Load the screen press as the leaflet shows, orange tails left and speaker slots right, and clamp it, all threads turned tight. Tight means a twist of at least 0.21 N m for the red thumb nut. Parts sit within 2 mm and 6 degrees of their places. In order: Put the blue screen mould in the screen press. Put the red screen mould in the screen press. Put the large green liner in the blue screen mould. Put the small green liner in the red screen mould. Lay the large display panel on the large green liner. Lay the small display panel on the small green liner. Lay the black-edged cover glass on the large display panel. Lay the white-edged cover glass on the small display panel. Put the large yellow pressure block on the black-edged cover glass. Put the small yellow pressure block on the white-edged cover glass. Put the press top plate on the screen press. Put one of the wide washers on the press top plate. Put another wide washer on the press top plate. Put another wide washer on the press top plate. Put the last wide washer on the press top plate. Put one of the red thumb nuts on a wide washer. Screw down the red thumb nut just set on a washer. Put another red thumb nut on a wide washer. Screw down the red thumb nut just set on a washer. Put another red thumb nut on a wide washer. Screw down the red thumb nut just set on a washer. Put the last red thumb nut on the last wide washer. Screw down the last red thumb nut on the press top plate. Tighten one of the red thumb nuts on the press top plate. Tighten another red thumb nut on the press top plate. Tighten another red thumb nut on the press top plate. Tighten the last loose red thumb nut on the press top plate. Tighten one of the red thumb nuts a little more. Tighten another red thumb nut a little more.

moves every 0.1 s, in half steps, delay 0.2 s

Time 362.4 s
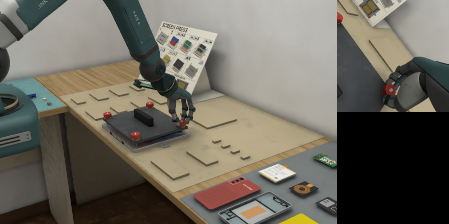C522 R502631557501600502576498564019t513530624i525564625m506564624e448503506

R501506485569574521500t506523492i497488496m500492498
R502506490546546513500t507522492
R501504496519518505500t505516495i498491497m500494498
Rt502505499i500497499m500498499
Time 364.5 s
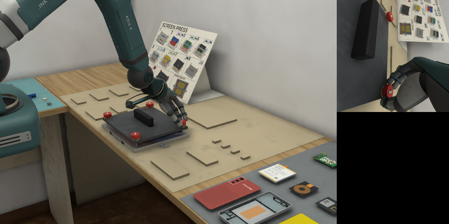C522 R502631558550586491522498598027t515526625i524568626m507566626e447504508

Rt502516495i499493497m499494496
Rt503523492i499490496m499490495
Rt502520493i499491497m500491496
Rt502522492i499490497m500489495
R503502499502506507500t502523492
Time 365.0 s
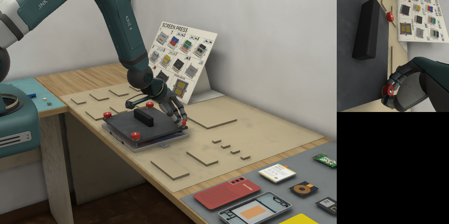C522 R502631557550586490522498598021t515529624i524564625m506565625e447504508

R509500499512532532500i498489497m499488495
R513500500522562555500t503524491
R514500497531578561500t503521493i499492497m499490496
R514500492539586555500t505522492
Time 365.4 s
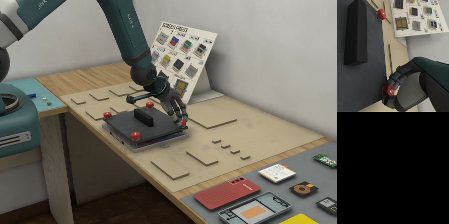C522 R502631558534593489538497593020t513529624i524563625m506564624e447504508

R510502489547588545500t507522492i499492497m500489496
R509502488555586535500t509521493i498491497
R505504487564582528500t510521493i497490497m500488496
R502506484567574521500t511521493
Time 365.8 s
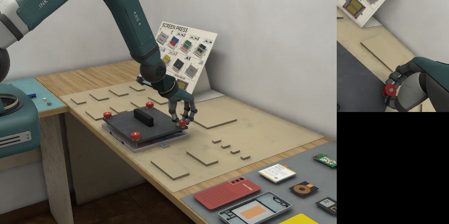C522 R502631557495599513586498551019t509531623i525563625m506565624e449504505

R502506490546546513500
R501504496519518505500t510515496i498492497m499491497
Rt502505499i500497499m500497499
R502502501500500500500t498499500i500501500m500502501
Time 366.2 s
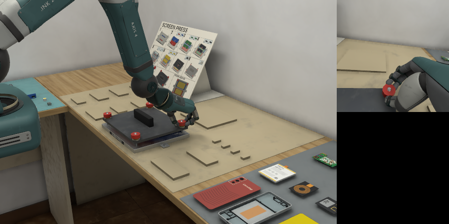C522 R502631556496586551600499509018t509531623i524565625m506564624e452506504

R502500501498498499500t498498500i500503500m500504501
R501500503492492499500t499497500i500503500m500505501
R502498507467468492500
R502496511442438483500m500502500
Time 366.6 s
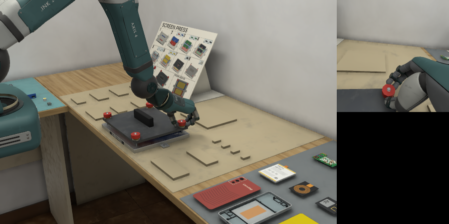C522 R503631556496586550600499510023t508529623i524567625m506566625e452506504

R500496513437422474500
R496496511442418468500t501499500
R492496510451416460500t502499500
R489500507458416452500t504498501i500501500
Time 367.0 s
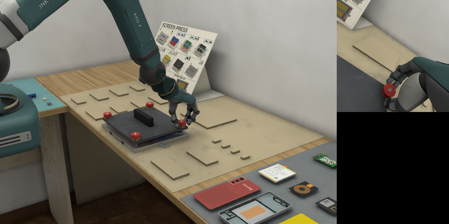C522 R503631557497599510584497554027t508527623i525568625m506569625e450504505

R488504504464418442500t505498501
R487506501472424438500t504498501i499501500m500501500
R491502501484454458500t503499500
hold
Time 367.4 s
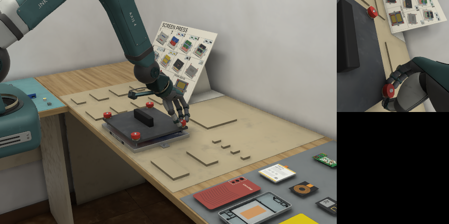C522 R502631557537592489535498594030t512525624i524569625m506569625e447503507

Rt501500500
Ri500501500
R500502500500500500500t501504500i500496500m500496500
hold
Rm500496500
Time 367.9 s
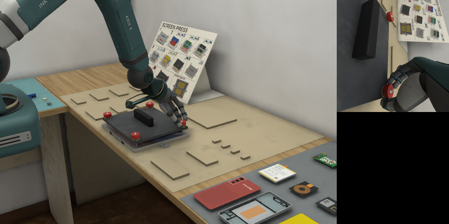C522 R502631557549586490522499598031t515524624i523569625m506570625e447504508

R501502498t500498500i500496500m500496500
Ri500495500m500496500
Rt501510498i500496499m500496499
Rt502523494i499490497m499491496
Rt503531488i498486494m499487493
Rt503529489i498486495
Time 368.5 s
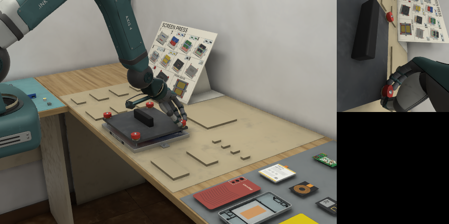C522 R502631558550586491522498598024t515526624i523565626m506565625e447504508

R503502499t503527490m500486494
R504502500502506507500t502522493i499489497m500488496
R509500499512534532500t502524491i499488496m500487495
R513500499522562555500t503526491i498487496
R514500497532578559500t504525491i498488496
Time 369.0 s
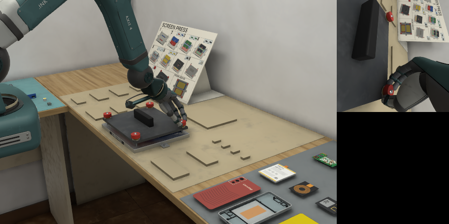C522 R502631558548587490523498597020t515529624i524564625m506564625e447504508

R514500492538584553500t506524492
R510500489547586545500t509522493i497489497m499488496
R507502488554586537500t512521494i497490497m499489496
R503506486564584528500t515519494i498491497
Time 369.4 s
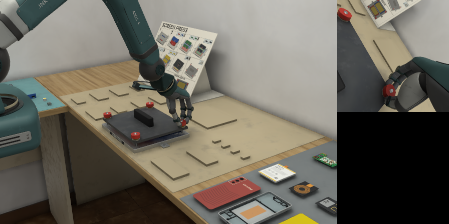C522 R502631558505600498571498571018t508530623i525563625m507564624e448504506

R502508484567574521500t517517495i498492497m498490496
R500508487546546513500t520515496i498493497m498491496
R502506494519518505500t512511498i498493498m499491497
Rt503502500i499496499m501499500
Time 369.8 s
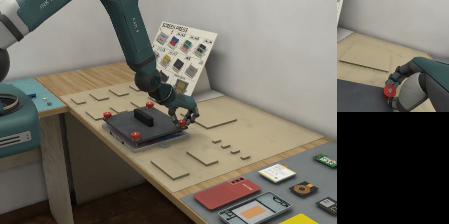C522 R503631557495590544599498517017t503533621i525563625m507565625e451505504

R502502505500500500500t497497500i500499499m501504501
R502500505498498499500t498495501i500501500m501506501
R500500504492492497500t499493501i500503500m501507501
R502498507467466490500i500502500
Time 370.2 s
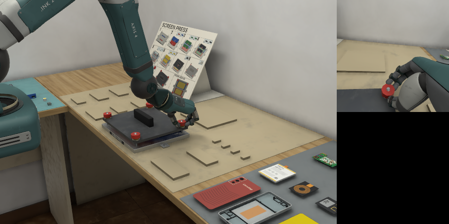C522 R503631556496586551600499508016t504534621i525566625m506564624e452506504

R502498511442438483500m500501500
R500496513437422474500
R498496512442416468500t506498502i500502500
R494496511451416460500t509497502
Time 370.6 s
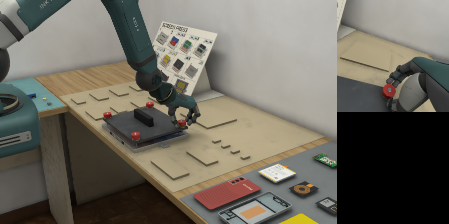C522 R503632557493596528594497533027t503528622i525568625m507570625e450504504

R489500507458416452500t509498502
R489502502464418442500t506498501i499501500
R487506501472426438500t504499500i499500500m499500500
R489504500484454458500
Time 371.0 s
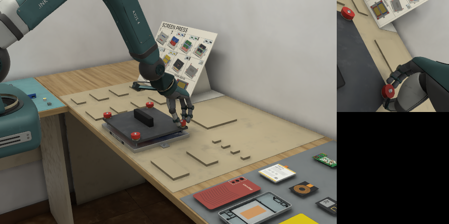C522 R503631557518598491555498583030t511525624i525570625m507570625e448503506

Rt501500500
R500502500
hold
Rt501504500i500496500m500495500
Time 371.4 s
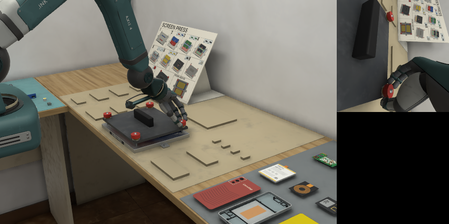C522 R502631557550586490522499598031t515524624i523570625m506570625e447504508

hold
Rt500504500i500495500m500495500
Rt500499500i500495500m500496500
Rt500501500i501500500m500499500
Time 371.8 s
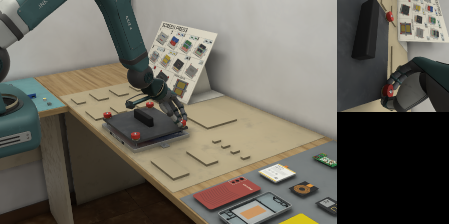C522 R502631558549586490522498598025t515526624i523567625m506566625e447504508

Rt501512497i500495498m500495497
Rt502525492i499490496m500489495
Rt503531488i498486495m499485493
hold
Rt502523492i499489497m499488495
R503502499502506507500t502520494i499491498m500489496
R508500501512532532500t502521493
R513500500522562555500t502522492i498490497m500488495
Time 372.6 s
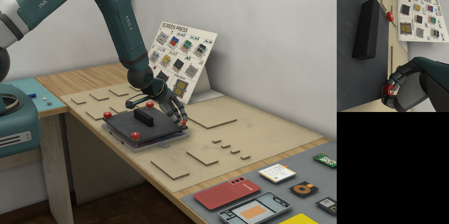C522 R502631557549587490523498597020t515529624i524564625m505564625e447504508

R514500497532578559500t504524492m500487495
R514500492538584553500t507524492
R512500490545586545500t510522493m500488496
R509502486554586537500m499489496
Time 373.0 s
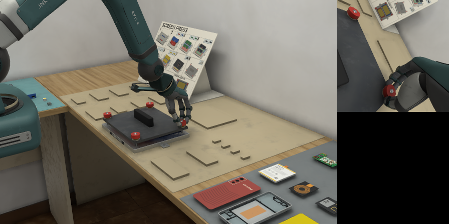C522 R502631558510599495565498576019t508530623i524563625m506564625e448504506

R503504486564584528500t514519494i498492498
R499506485567574521500t517518495
R500506487547546511500t521516496
R502504494520518503500t512511498i499493498m499492497
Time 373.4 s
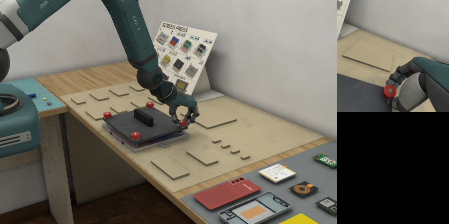C522 R503631557493592538597498523016t503533621i524563625m507565625e450504504

Rt503502500i500497499m500499500
R500502506500500500500t497497500i500500499m501504501
R500502504498498499500t498495501i500502500m501506501
R502500505492492497500t499493501i500503500m501507501
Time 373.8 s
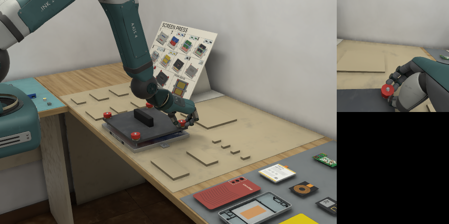C522 R503631556497586551600499508014t504535621i524565626m506562625e452506504

R503498510467468492500m500505500
R501498513442438483500t500494501m500502500
R498496512437422474500t500496500
R496496511442416468500t504498501i500501500
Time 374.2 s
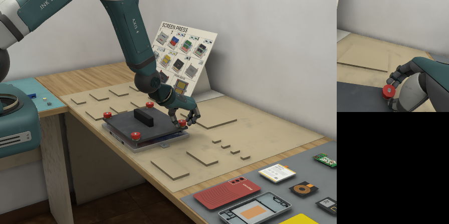C522 R503631557493593535597498526025t502529621i524568626m507570625e451505504

R494496511451416460500t508497502
R491500507458416452500t509498502
R489504502464418442500t508498502
R485506501472426438500t505499501
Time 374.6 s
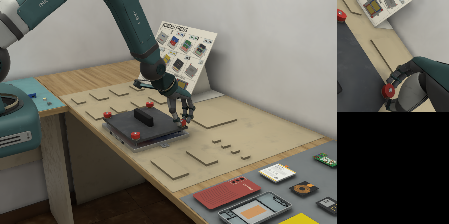C522 R503631557512599493562498578029t508526623i524569626m507570625e448503506

R489504500484454458500
hold
Rt501500500i500501500
hold
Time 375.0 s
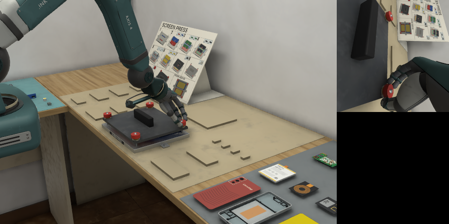C522 R502631557550586490522498598031t514524624i524569625m507570625e447504508

R500498500t501498500i500503500m500502500
R500482500
R498464506500498500500
R480460531500492500500i500499500
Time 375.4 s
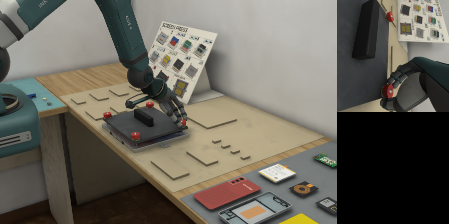C522 R502631557549586490522499598033t515523624i524571625m507571625e447504508

R461468558500488500500i500499500
R453482576500484500500
R447494585500482500500
R443500585499482502500
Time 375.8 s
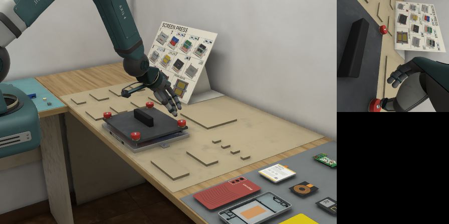C522 R496623566550586494515499599034t515522624i524571625m507572625e442499508

R442500587500482500500
R442500587502482501500
R445500586502484501500
R450502577500486500500
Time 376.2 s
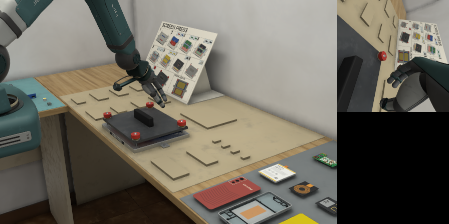C522 R485623585551586500501499600034t515522624i524571625m507572625e435501515

R456510562500488500500
R469524542502492501500
R483538523502496501500
R492538510
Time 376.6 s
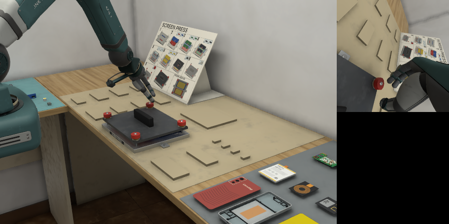C522 R475625600550586505491499600034t515522624i524571625m507572625e431506522

R495528502
R497514501
hold
hold
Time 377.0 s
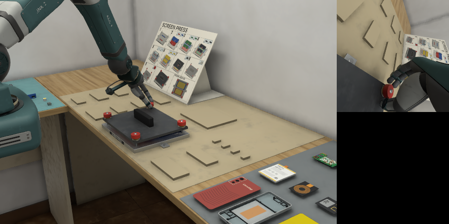C522 R474632602550587506490499600034t515522624i524571625m507572625e431512526

hold
R498500499501498498500t500505500i500495500m500495500
hold
R500500500500500500500i500495500m500495500
R502498501500506506500t500504500i500495500m500495500
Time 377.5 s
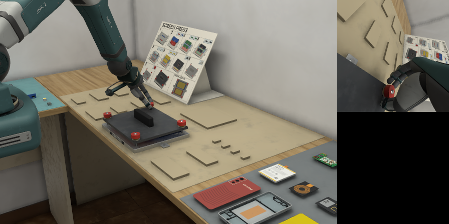C522 R474632602550586507489498599030t515525624i524569625m507569625e431512526

R506498500500532534500t500500499i500499500m500499500
R512498502503562561500t501512497i499495498m499495497
R513498500511578568500t503523493i498490497m499489495
R511498498519584563500t504526491i498488496m499488495
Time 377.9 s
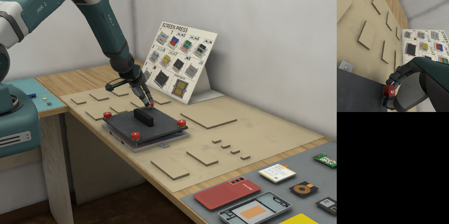C522 R474632603535594500507498600024t515527624i524565626m507566626e431512526

R510498495530586556500t505520494i499490497m500491497
R509500493541584551500i498489497m500490497
R509502488553582547500t507521493
R506504485557574542500t510522493i498489497m499488496
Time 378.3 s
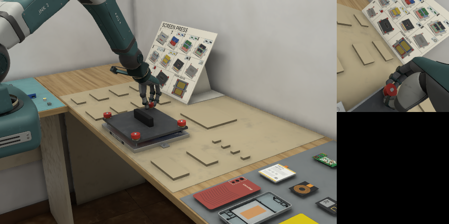C522 R475632602491599510565498576020t510530623i524564625m507565624e434513525

R503506491539546527500t510523492i498488496
R501504496517518511500t507518495i499490497m499490497
Rt502506499i499497499m500496499
R500502500495494496500t500499500i500501500m500500499
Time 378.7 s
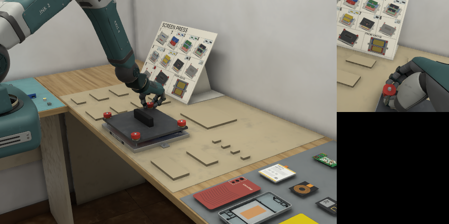C522 R475632602480586548591499541020t512530623i524564626m507566625e436513524

R500498506469468480500t500497500i499503500m500503500
R498496512447438465500t499496500i499504500m500504500
R495496513446422455500
R492496510457416450500m500501500
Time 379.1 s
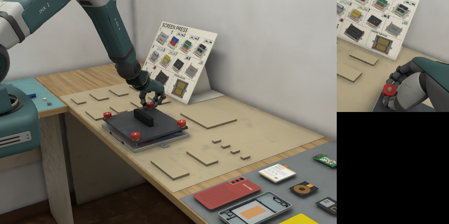C522 R475632602482593531583498555025t512527624i524567626m507567625e436513524

R490496505467416445500t502498500
R489500502475416440500t504505500i501493499m500495500
R487504500485418432500t504504500
R488506498492426431500m500495500
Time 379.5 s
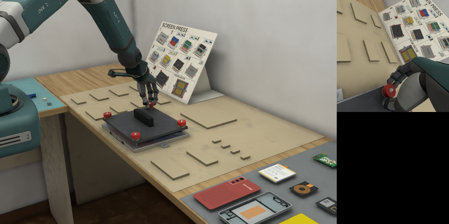C522 R475631602514599498534497594030t512525624i523569626m507569625e434513525

R491504497497456456500t501503499i499497499m499498499
R496502499499490491500t500516496i498491498m499494497
R504500501502530530500t501527490i498485495m499488494
R509498503503562561500t502530489i498484495m500486494
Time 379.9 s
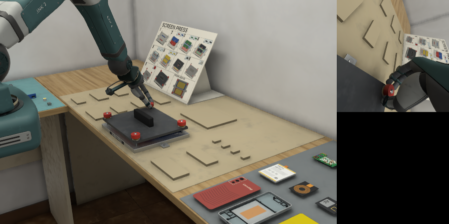C522 R474632602550587506490498600023t516528624i524566626m506566625e431512526

R512498502511578568500i498483494m500486494
R511498498519584563500m500487495
R511498493530586556500t509527490i497487496m499488496
R510500491540584553500t513523492i497490497m499489497
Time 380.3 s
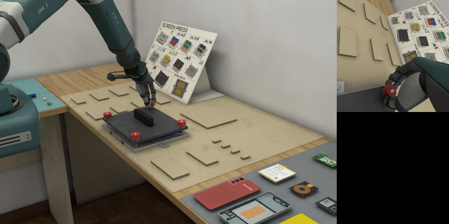C522 R474632603511599498537498593018t508530623i525562625m507564624e433513525

R507504486550582549500t516520494i497492497m499490497
R506506483557574542500t520516496i498493497m498490497
R505506487541548528500t522513497i497493497m498490496
Rt511508499i497492497m499492497
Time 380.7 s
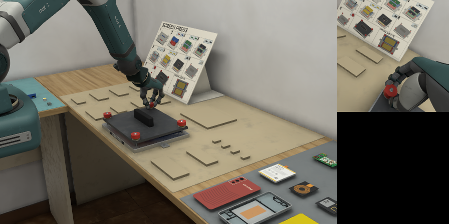C522 R474632602481592534585497553016t501534621i525562625m507567626e435513524

Rt503501500i499495499m501498499
R500504504497496497500t497498500i501498500m501502500
R498502510473468481500t498495500i501501499m501505500
R497498514449438464500t498494500i500503499m501507500
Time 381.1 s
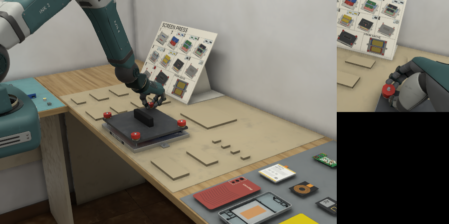C522 R475631601480586547591499541016t503535620i525565626m507566625e436513524

R495498513446420455500t506491503i499505499m500504500
R492496510455416449500t511492504i498504500m499500500
R492496505467416445500t511495503i499502500m499498500
R489498502475416440500t507498501
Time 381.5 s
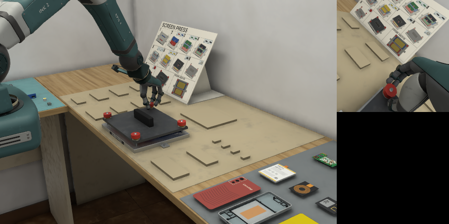C522 R475632602493599508562498579029t504527622i525569625m507572625e435513524

R487502500485418432500t504500500
R486506497493426431500
R491504497498454454500
hold
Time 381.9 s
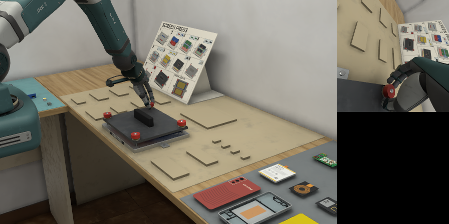C522 R474632602539592501503497600032t514524624i524570625m507570625e432512526

hold
R500500500500500500500
R500500500
hold
Rt501503500i500496500m500495500
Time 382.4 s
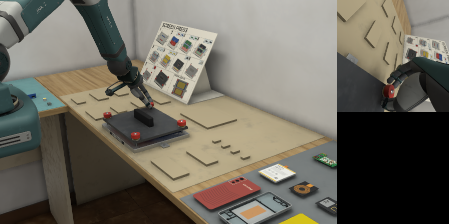C522 R474632602551586507489499599031t514524624i524570625m507570625e431512526

hold
Rt501503500i500496500m500495500
Rt500503501i500496501m500499500
R500502500i500496500
Rt501504499i499498499m500496498
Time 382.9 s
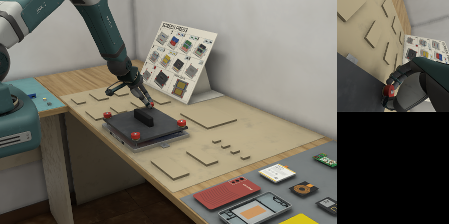C522 R474632602551586507489499599025t515527624i524566625m507566626e431512526

Rt502516495i498493497m499490496
Rt502519494i498492497m499489496
Rt502518494
R502498501t503522492i499490497m500488495
R504498501500506506500t503524491i499489497m500487495
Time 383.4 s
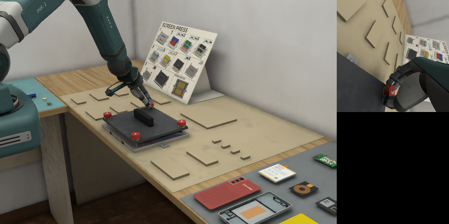C522 R474632602550586507489499599021t515529624i524564625m506565625e431513526

R508496503502534535500t503527489i498488496m499485494
R511496504505564562500
R515496501512578566500t505526490i498490496m499486494
R516496497519584563500t508524491i498491497m500488495
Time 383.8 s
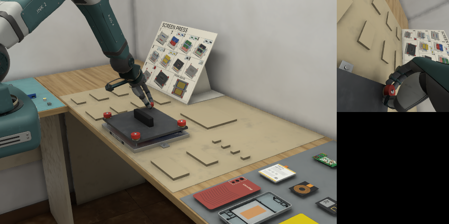C522 R474632603535594500507497600020t512529624i524563625m506565625e431512526

R513498494530586558500t510523492m500489496
R510500491540586553500t512521493i498493498
R509502486551582547500t516520494
R508506484557574542500t520518495
